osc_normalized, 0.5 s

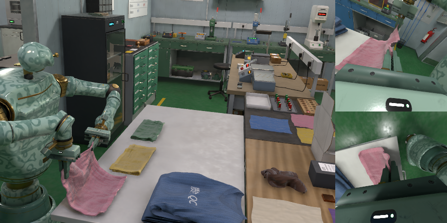R 400 -262 942, -1 0 -100, -100 -1 1, 3. L 395 -21 943, 9 -98 -17, -99 -12 12, 3. Base. Camera 974 -1239 1599, -18 92 -34, 98 21 5

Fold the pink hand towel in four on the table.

[0.091, -0.013, -0.039, -0.003, 0.079, -0.001, 0.99, 0.065, -0.005, -0.027, 0.050, 0.214, -0.025, 1.00, 0.000, 0.000, 0.000]
